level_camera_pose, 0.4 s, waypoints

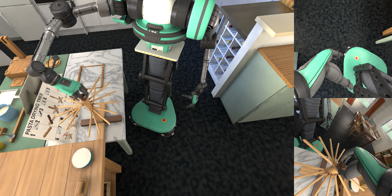R -372 595 400, -1 100 0, 99 1 -15, 23, tips 15 29 124, 23 64 124, 6 69 125, -10 41 58, -22 40 52. L 317 1061 625, -61 72 32, -38 -62 68, 96, tips 15 12 123, 21 -106 124, 4 -106 125, -13 -107 122, -28 -104 102. Base. Camera 1718, -3 85 53, 100 3 0
R407649350499600500599501485023t500500500i500500500m500500500r500500500l500500500 L579765406439572532462438568096t500500500i500500500m500500500r500500500l500500500 B500500500

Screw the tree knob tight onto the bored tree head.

R407649350499600500556500417009t502518495i499495499m499488496r500500499
